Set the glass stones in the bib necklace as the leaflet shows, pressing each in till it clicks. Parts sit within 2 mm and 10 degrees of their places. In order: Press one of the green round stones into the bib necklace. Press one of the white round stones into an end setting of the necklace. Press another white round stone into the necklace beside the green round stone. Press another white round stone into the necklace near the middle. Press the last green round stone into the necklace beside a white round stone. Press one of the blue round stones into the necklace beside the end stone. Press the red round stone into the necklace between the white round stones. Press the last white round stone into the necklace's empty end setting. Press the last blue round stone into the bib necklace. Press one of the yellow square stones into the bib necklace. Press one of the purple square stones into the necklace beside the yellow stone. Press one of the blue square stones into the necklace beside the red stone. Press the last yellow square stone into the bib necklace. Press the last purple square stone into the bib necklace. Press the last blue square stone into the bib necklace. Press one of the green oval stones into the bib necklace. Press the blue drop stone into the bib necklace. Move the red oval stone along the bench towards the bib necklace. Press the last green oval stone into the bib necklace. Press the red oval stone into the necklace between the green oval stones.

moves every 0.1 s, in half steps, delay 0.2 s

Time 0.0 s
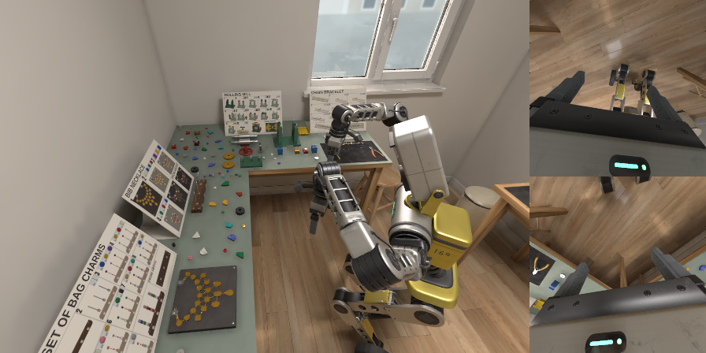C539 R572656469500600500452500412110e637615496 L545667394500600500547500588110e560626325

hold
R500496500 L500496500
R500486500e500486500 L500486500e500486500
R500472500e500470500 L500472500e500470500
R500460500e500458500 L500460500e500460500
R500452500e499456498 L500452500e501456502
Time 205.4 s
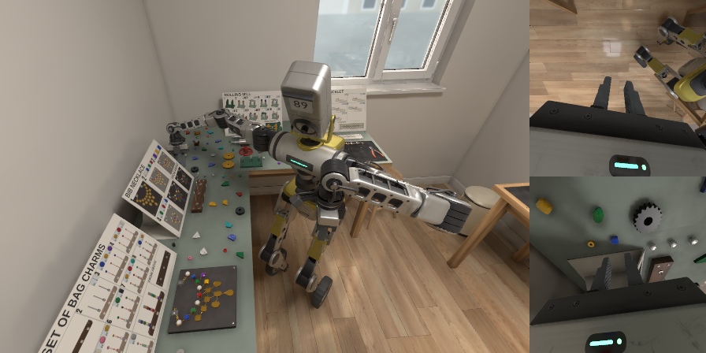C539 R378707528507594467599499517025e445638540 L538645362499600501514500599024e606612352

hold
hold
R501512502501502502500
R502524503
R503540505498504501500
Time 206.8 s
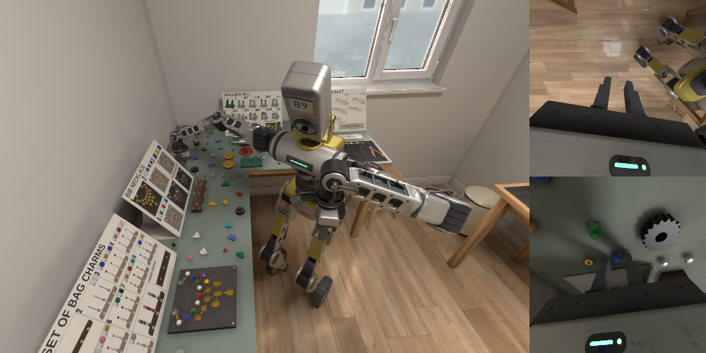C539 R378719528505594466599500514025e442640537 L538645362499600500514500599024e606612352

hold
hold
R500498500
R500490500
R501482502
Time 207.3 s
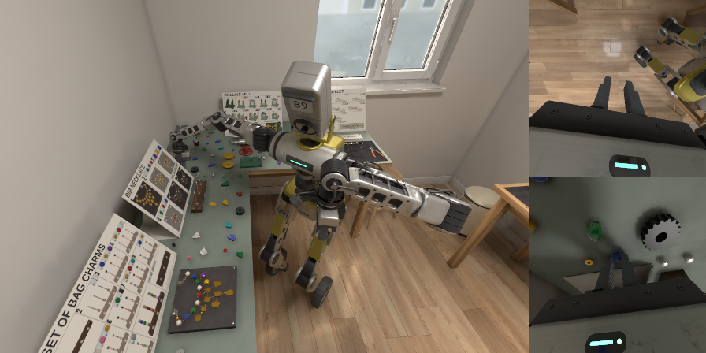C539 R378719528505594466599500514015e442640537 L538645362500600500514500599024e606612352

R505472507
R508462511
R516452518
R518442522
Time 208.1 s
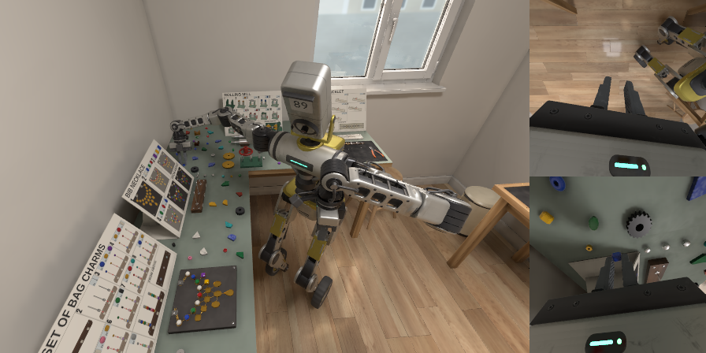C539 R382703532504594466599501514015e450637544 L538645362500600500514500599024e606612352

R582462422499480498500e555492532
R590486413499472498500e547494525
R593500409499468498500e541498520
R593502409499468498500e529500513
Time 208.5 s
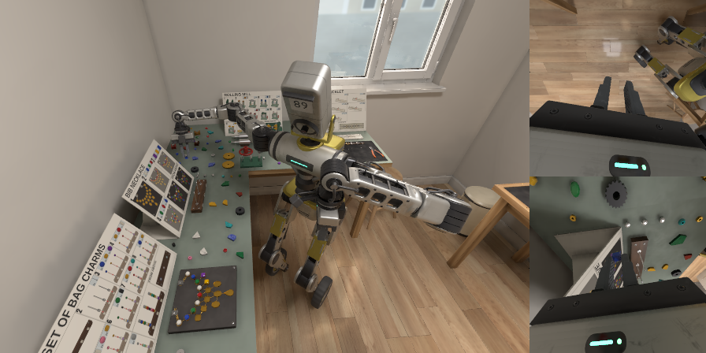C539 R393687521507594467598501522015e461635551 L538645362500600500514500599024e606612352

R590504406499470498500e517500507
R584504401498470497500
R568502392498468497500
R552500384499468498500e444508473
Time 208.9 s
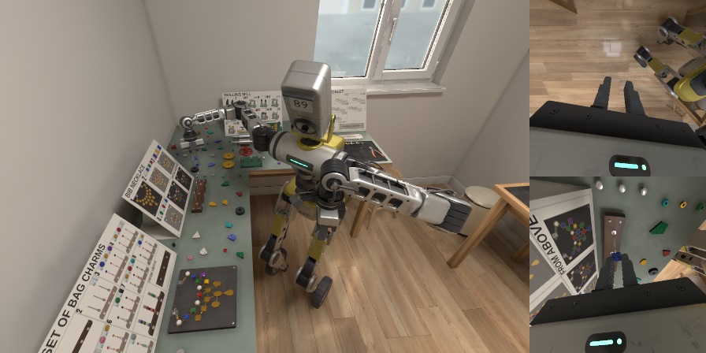C539 R412687503513594470590501543015e468634555 L538645362500600500514500599024e606611352

R534502380499468498500
R525502377499468498500
R526502378499470498500
R534500380498470501500
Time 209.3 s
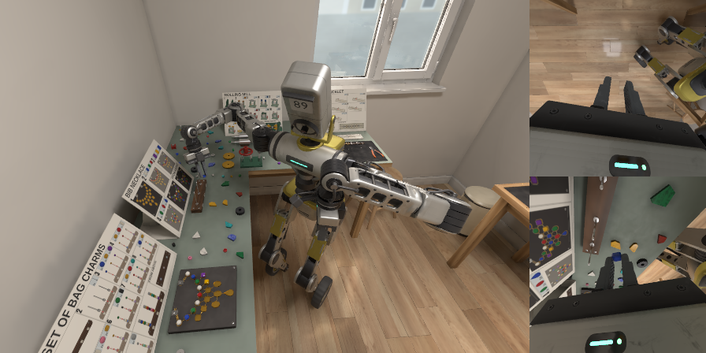C539 R424687479521594474578500562015e458635550 L538645362500600500514500599024e606612352

R545500384498470501500
R553500388499470498500
R554500390499470498500
R549500389500470500500
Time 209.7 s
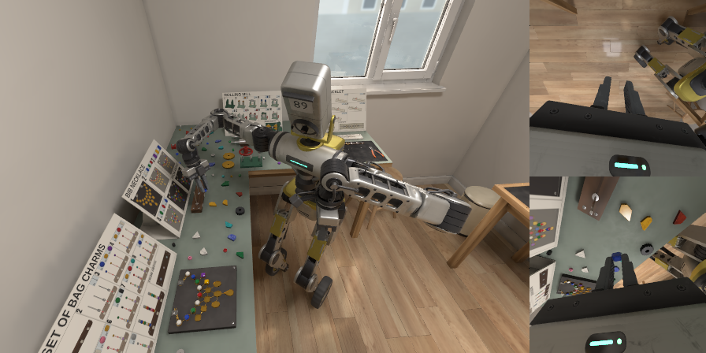C539 R431687454526594479562500578015e439636534 L538645362500600500514500599024e606612352

R533500385500470500500e445508375 Le500500500
R517500380499470498500
R500498377497470500500
R492500378498468501500
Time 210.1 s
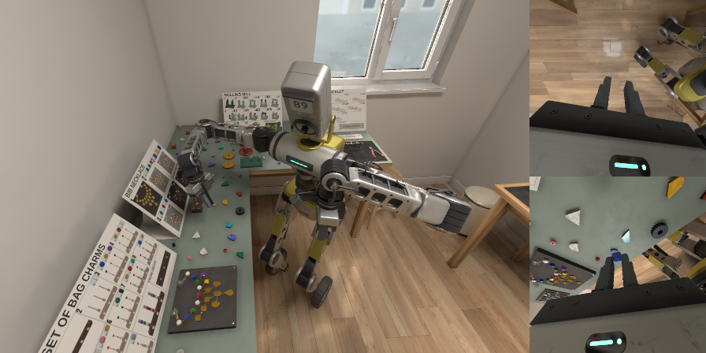C539 R441687430531594486543499590015e425639510 L538645362500600500514500599024e606612352

R487502379498470501500
R487506379498472501500
R487522392498476501500
R489540412498484501500
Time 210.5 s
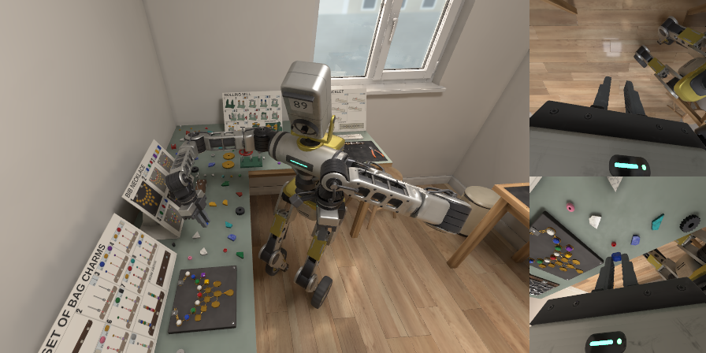C539 R440687404534594493522499598015e422641480 L538645362500600500514500599024e606612352

R493550449498492501500
R494548482
R497532500
hold
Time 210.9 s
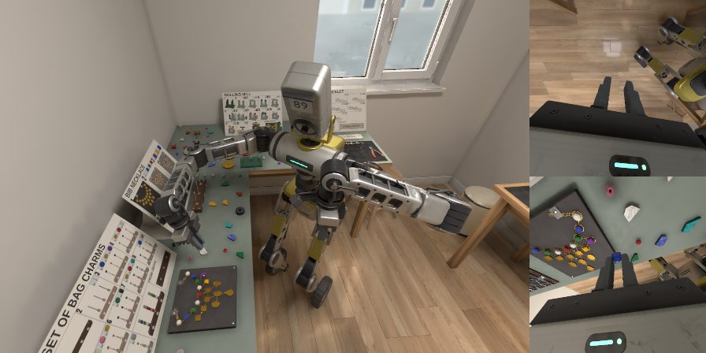C539 R439694386534594498509499600015e426643459 L538645362500600500514500599024e606612352

hold
R498500501
hold
hold
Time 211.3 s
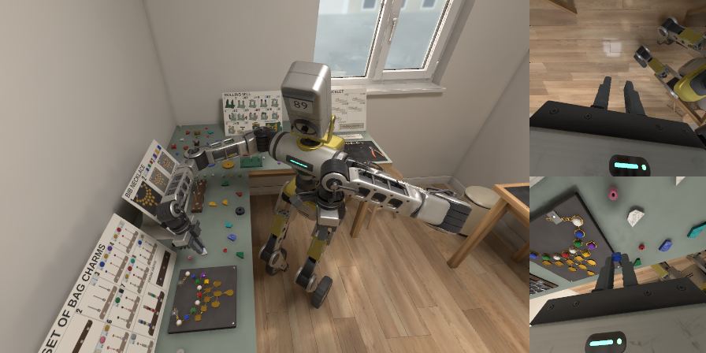C539 R438698385534594497509500600015e427645459 L538645362500600500514500599024e606612352

B500500505
B500500519
B500500537
R503498498 B500500550
L503500500 B500500552
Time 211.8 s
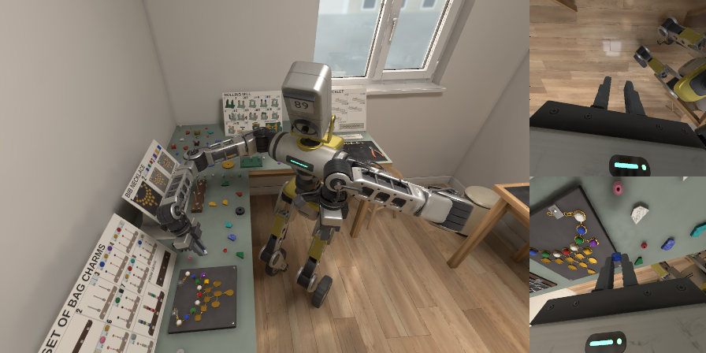C539 R441698382534594498505500600015e427645457 L541645362500600500511500599024e609612353

B500500543
B500500525
L497500500
R497502502
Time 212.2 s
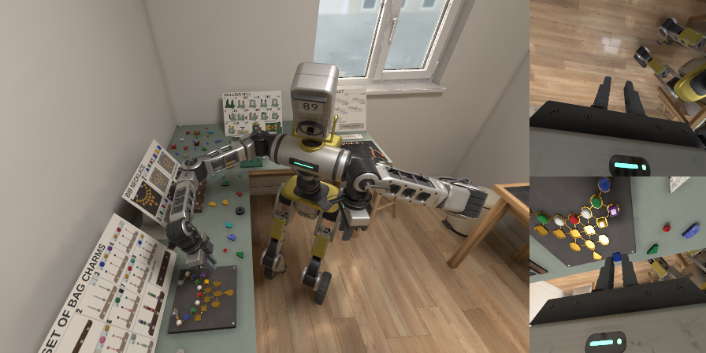C539 R453698368534594503492500600015e429645439 L556645362499600500497500600024e624612363

hold
R500500500
hold
hold
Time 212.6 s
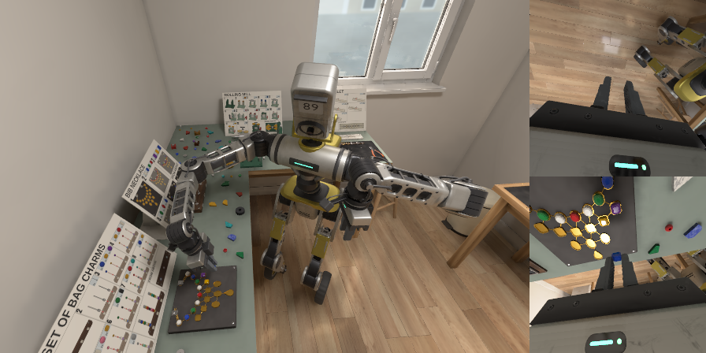C539 R453698368534594503491500600015e429645438 L556645362499600500497500600024e625612364

R498500497
R490500480
R481506460
R474532447500502500500
R474558450
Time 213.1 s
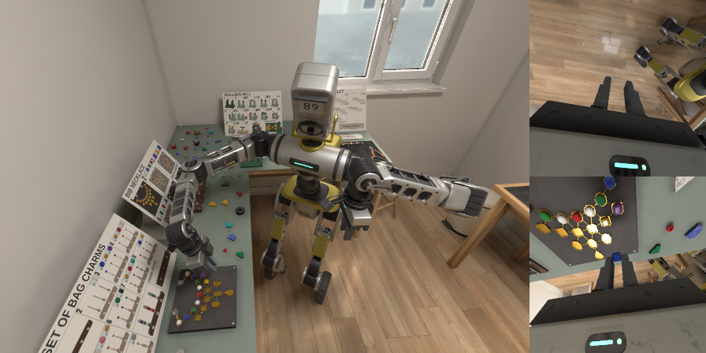C539 R452698366534594503491500600015e430645436 L556645362499600500497500600024e625612364

R482564468
R493550487
R499528498
R500510500
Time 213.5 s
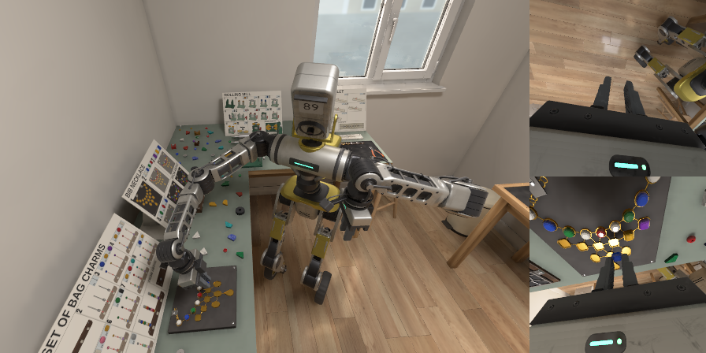C539 R448707356534594503492500600015e438649426 L556645362499600500497500600024e625612364

hold
hold
R498506501
R498512501
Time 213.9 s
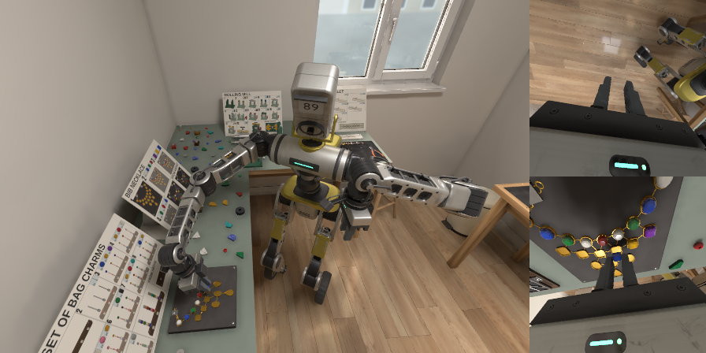C539 R447711356534594503492500600015e439650426 L556645362499600500497500600024e625612364

R500514500
R500512500
R500514500
R500518500
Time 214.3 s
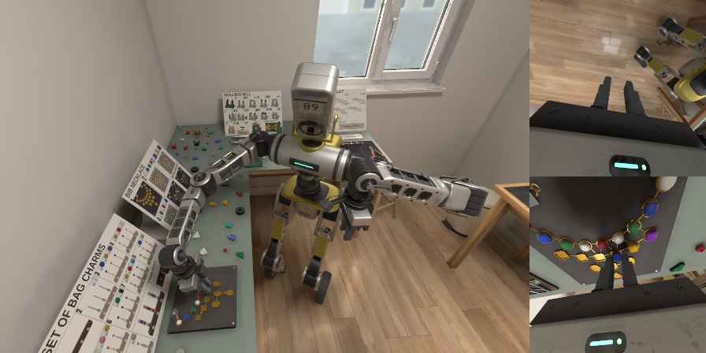C539 R447713356534594503492500600015e440651425 L556645362499600500497500600024e625612364

R498526501500500500500
R498536501
R498538501
R498534501
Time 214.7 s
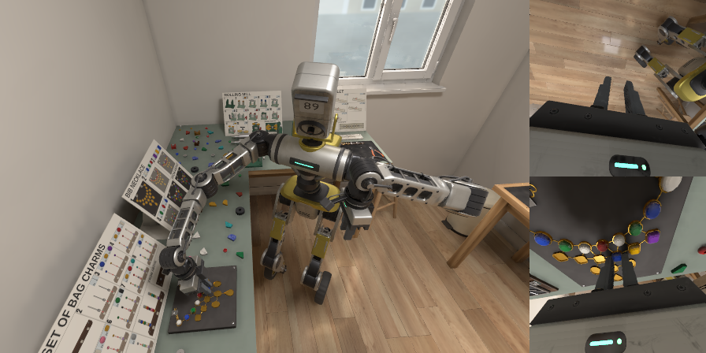C539 R448715356535594502492501600015e440652425 L556644362499600500497500600024e625612364

R498520501
R498504501
R498502501
hold
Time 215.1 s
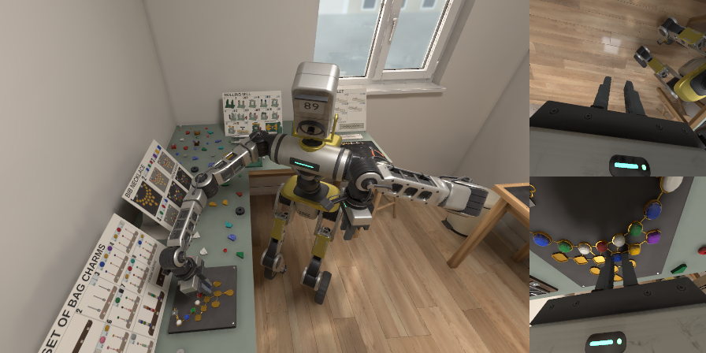C539 R448715356535594502492500600015e441652425 L556645362499600500497500600024e625612364

hold
hold
R498502501500500500510
R498502501500500500506
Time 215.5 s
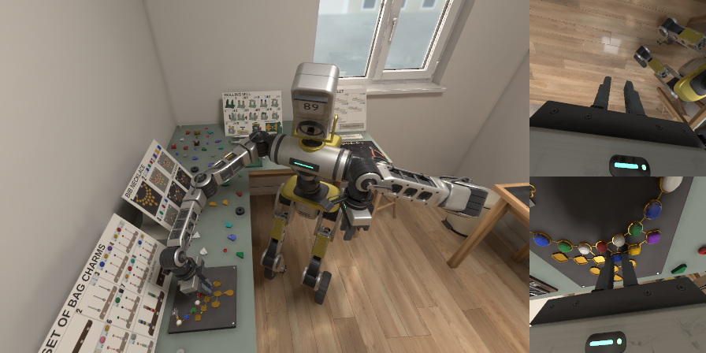C539 R448715356534594502492500600015e440652425 L556645362499600500497500600024e625612364

R498496501
R498476501501504502500
R498448501500508503500
R491422521500520507500
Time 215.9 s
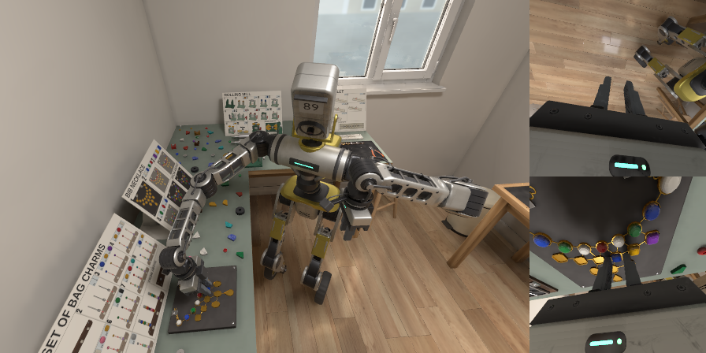C539 R447714356534594502492500600021e440652425 L556645362499600500497500600024e625612364

R482412547500532510500
R469434581501538512500
R463462603504540512500
R459480615505540511500
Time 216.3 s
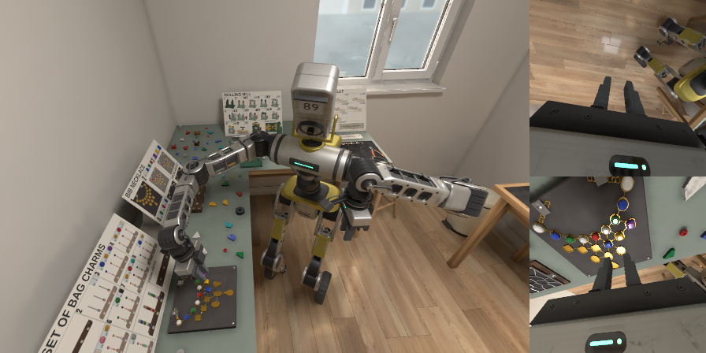C539 R445698363528596496510501600021e431645434 L556645362499600500497500600024e625612364

R459484618505540511500
R458486621505540511500
R458486621505540511500
R458486621508538511500
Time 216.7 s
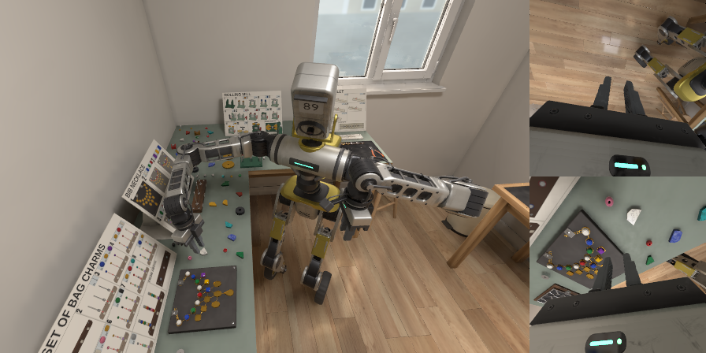C539 R436694387518598492538500592021e420641460 L556645362499600501497499600024e625612364

R458486621510538510500
R460486622510540510500
R461486621509540509500
R464488614510536507500
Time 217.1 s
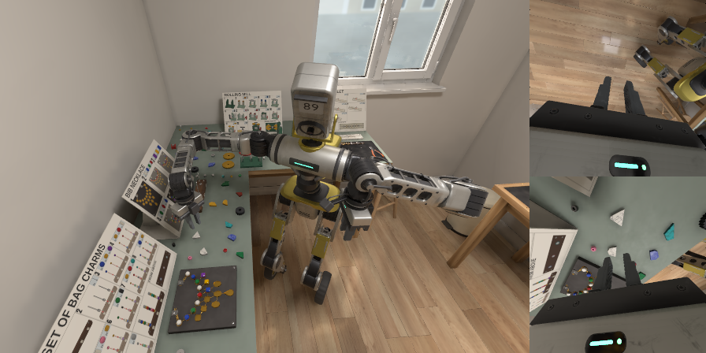C539 R427691412508599493563500578021e418639485 L556645362499600501497499600024e625612364

R466488603510532507500
R472490581509526506500
R482494557507518503500
R491498529503510500500
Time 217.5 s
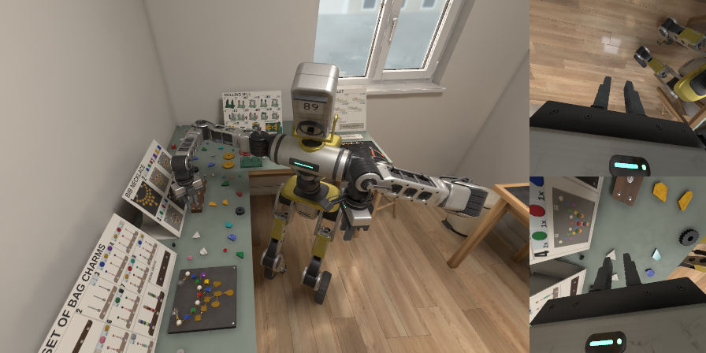C539 R420688435501600498581501559021e424637506 L556645362499600500497500600024e625612364

hold
hold
R500500500
hold
B500500505
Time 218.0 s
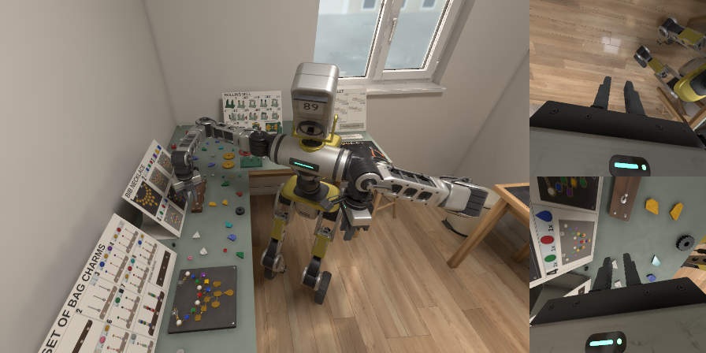C539 R418687441500600500584500554021e427637512 L556645362499600500497500600024e625612364

B500500515
B500500526
R500500497 B500500537
L503500500 B500500547
R500500497 B500500556
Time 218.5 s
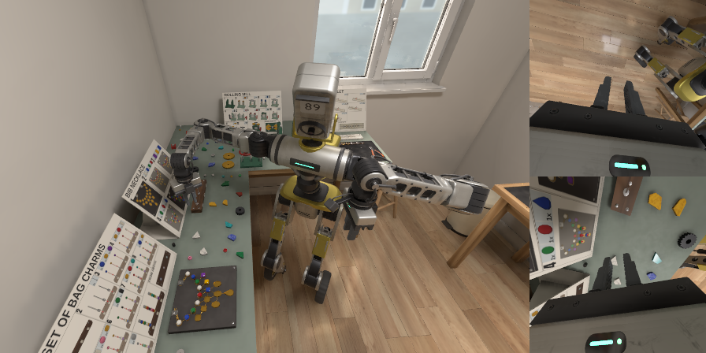C539 R419687436500600500582500557021e425637508 L560645362499600500493500600024e629612367

B500500563
B500500569
B500500574
B500500579
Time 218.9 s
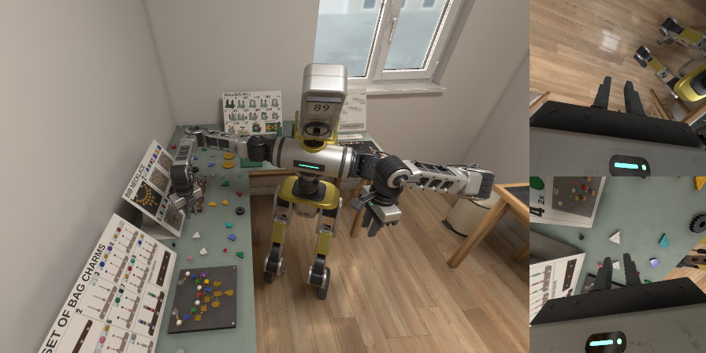C539 R425687415500600500572500570021e419637487 L576645365499600500477500597024e643612381

R502500499 B500500581
B500500582
B500500581
B500500578
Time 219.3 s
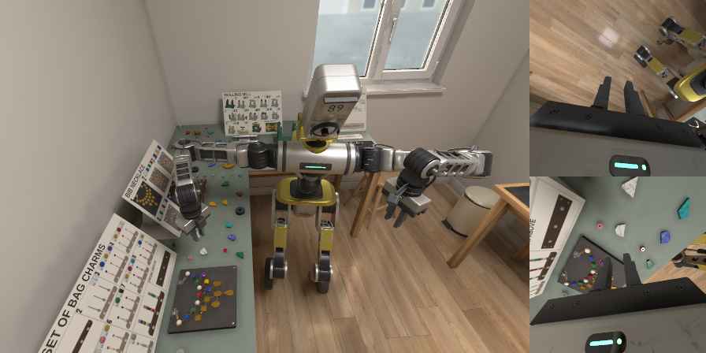C539 R438687388500600500554500584021e417637457 L597645374499600500456500590024e659612405

B500500574
B500500569
B500500563
R498500501 B500500555
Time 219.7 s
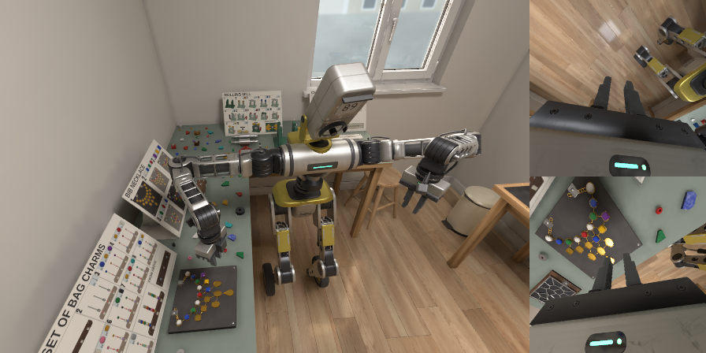C539 R458687365500600500533500594021e422637427 L616645388499600500436500577024e669612432

B500500546
B500500536
B500500526
R498500501 L499500498 B500500515
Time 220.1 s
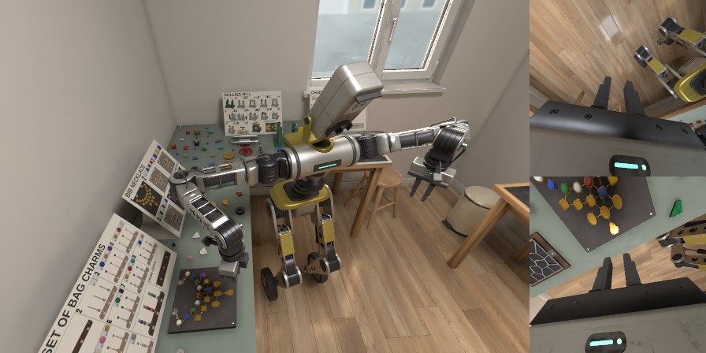C539 R476687352500600500517500599021e429637407 L627645400499600500424500565024e672612453

B497500505
R497500500 L499500498 B487500500
B471500499
R498498504 B457500499
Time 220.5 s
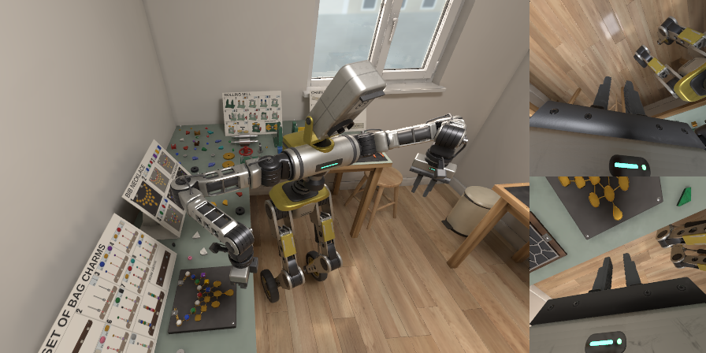C539 R481687349500600500512500599021e432637401 L630645405499600500421500561024e672612459

B448500499
B447500499
B453500499
B466500500
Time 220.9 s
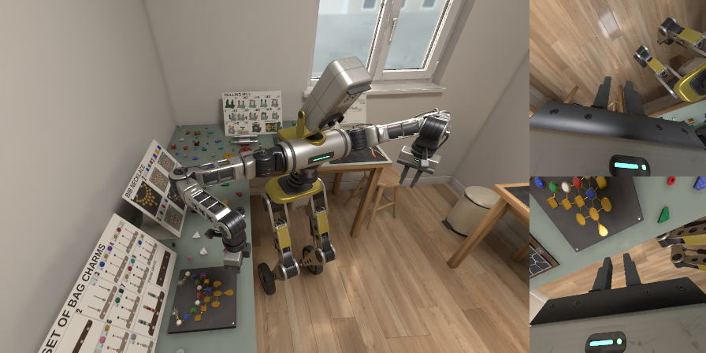C539 R474687364500600500512500599021e425637416 L623645419499600500421499561024e666612473

B483500500
B497500497
B502500488
B502500477
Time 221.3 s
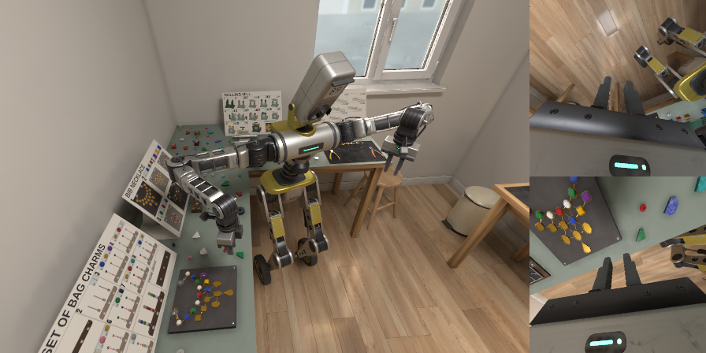C539 R468687378500600500512500599021e419637431 L617644434499600499421500561024e660612488

B500500466
R497500502 L497500500 B500500456
B499500447
L499500498 B500500438
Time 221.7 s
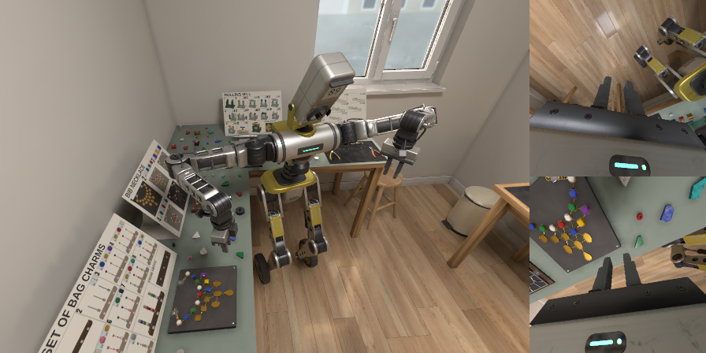C539 R462687382500600500518500598021e416637437 L614645428499600500425500566024e660612479

B500500431
B500500426
R500500500 B499500423
B499500420
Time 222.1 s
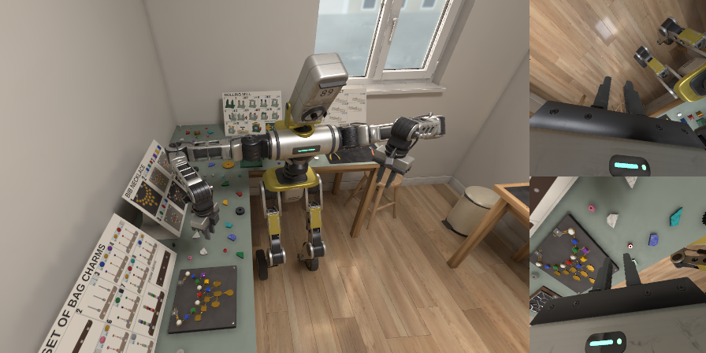C539 R444687396500600500535500594021e409637460 L602645415499600500438500578024e656612457

R498500501 B500500418
B500500419
R500500500 B500500422
B500500425
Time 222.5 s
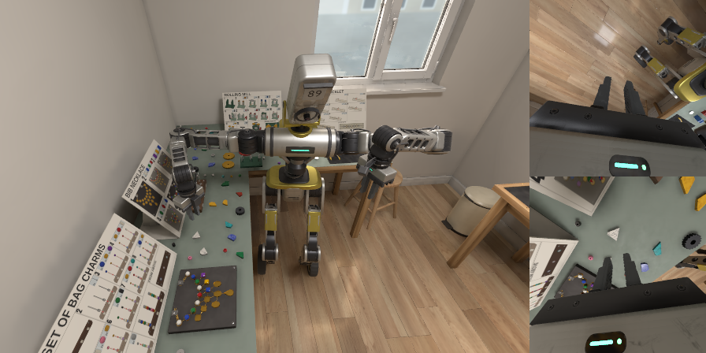C539 R424687421500600500556500583021e405637490 L582645402499600500458500591024e645612430

B500500430
B500500437
B500500445
B500500453
